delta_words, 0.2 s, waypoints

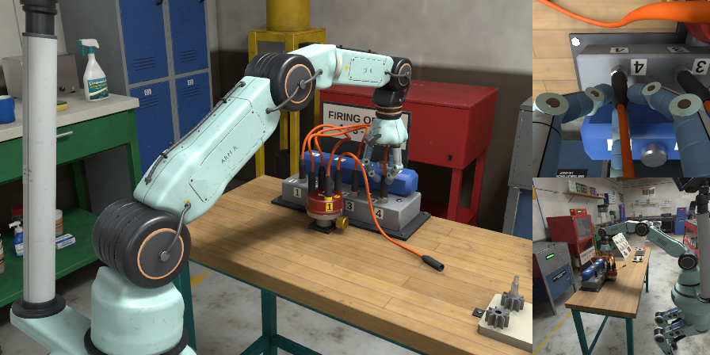R 278 455 1172, 0 100 0, -38 0 92, 16, tips 0 -16 146, 13 7 147, -14 8 147. Base. Camera 1392, -1 36 93, 100 2 0

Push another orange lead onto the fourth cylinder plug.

R down 1 close 5t500499500i497498500m505498500
